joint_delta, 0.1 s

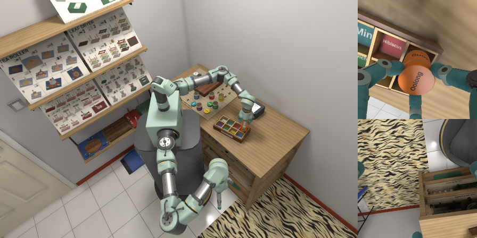R joints 91 85 -68 131 -126 137 87, 298 -400 259, 0 0 -100, 0 100 0, 142, tips 0 -82 147, 71 41 147, -71 41 147. L joints 89 29 -97 93 -122 99 50, 524 131 107, 0 0 -100, 96 27 0, 42, tips 0 28 145, 26 -13 146, -24 -17 145. Torso joints 350. Base. Camera 265 -786 1306, -14 63 -76, 99 5 -14

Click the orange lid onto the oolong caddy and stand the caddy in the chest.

L472497495492485477509485t500474488i467517482m529520482 B500500500
